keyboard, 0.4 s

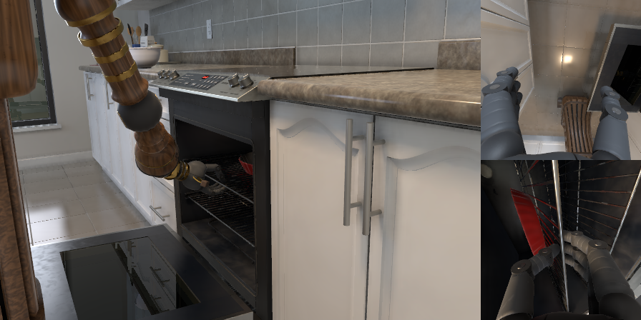R -76 416 1400, 74 42 53, -38 91 -19, 1, tips 0 -11 144, 23 7 146, 0 8 146, -23 10 146. L -1024 187 1181, 0 100 0, 89 0 46, 126, tips 0 76 145, 23 -74 147, 0 -74 147, -23 -74 147. Camera 975, -1 24 97, 100 3 0

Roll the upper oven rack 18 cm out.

R> a43 s22 x1
